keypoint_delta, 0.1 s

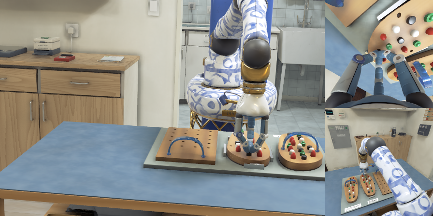R 246 410 1271, 0 100 -1, 94 0 35, 0, tips 0 -6 147, 5 3 146, -6 4 147. Base. Camera 1269, 1 24 97, 100 -3 0

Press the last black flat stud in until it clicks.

R500518499499500501499500501t500507497i492495497m508495496 B500500500
